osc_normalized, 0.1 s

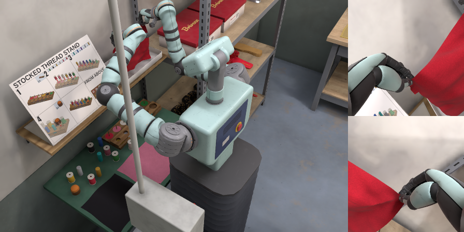R 577 -231 630, 39 -3 -92, 92 -7 40, 0, tips 13 39 102, 17 47 104, 3 45 103. L 562 -35 622, 39 -3 -92, -92 8 -39, 0, tips 12 -40 102, 19 -45 105, 4 -44 105. Base. Camera -525 885 1544, 45 -55 -71, -79 -62 -2

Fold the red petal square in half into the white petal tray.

[-0.045, -0.004, -0.003, -0.006, -0.028, 0.004, 1.00, 0.000, 0.000, 0.000, 0.000, 0.000, 0.000, 0.000, 0.000, 0.000, -0.048, -0.005, 0.001, -0.002, -0.026, 0.001, 1.00, 0.000, 0.000, 0.000, 0.000, 0.000, 0.000, 0.000, 0.000, 0.000, 0.000, 0.000, 0.000]
